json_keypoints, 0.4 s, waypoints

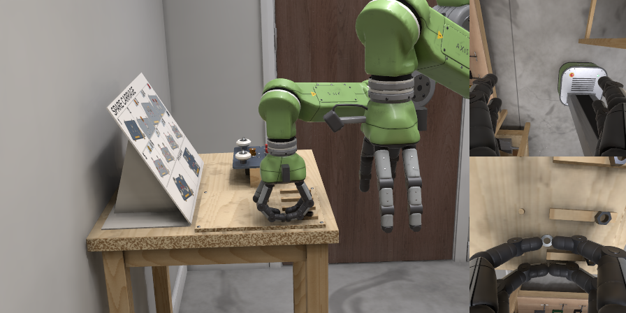R 512 2 829, 0 -1 -100, -100 -7 0, 10, tips 18 -13 131, 18 13 131, -18 8 128, -18 -7 128. L 386 365 1009, 0 0 -100, 0 -100 0, 126, tips 18 74 147, 18 -74 147, -18 -74 147, -18 74 147. Base. Camera 584 1164 1336, 2 -95 -30, -100 -1 -5
{"right": {"points": [512.2, 3.5, 948.5, 526.7, 3.5, 828.5, 496.8, 1.4, 828.6], "thumb": [18.0, -13.2, 130.9], "index": [18.4, 12.7, 130.8], "middle": [-18.4, 7.7, 128.4], "ring": [-18.4, -6.9, 128.3]}, "left": {"points": [385.9, 364.7, 1128.6, 385.7, 291.6, 1008.6, 385.8, 437.7, 1008.6], "thumb": [18.4, 74.0, 146.6], "index": [18.4, -74.1, 146.5], "middle": [-18.4, -74.1, 146.5], "ring": [-18.4, 74.1, 146.5]}, "base": [0.0, 0.0, 0.000]}

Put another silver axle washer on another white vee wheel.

{"right": {"points": [551.9, -114.3, 1013.2, 562.0, -114.6, 893.2, 542.0, -115.1, 893.2], "thumb": [18.1, -9.5, 129.1], "index": [18.4, 7.6, 128.0], "middle": [-18.4, 7.1, 128.4], "ring": [-18.4, -6.1, 128.3]}, "left": {"points": [385.6, 364.0, 1128.9, 385.5, 291.0, 1008.8, 385.6, 437.1, 1009.0]}, "base": [0.1, -0.1, 0.000]}
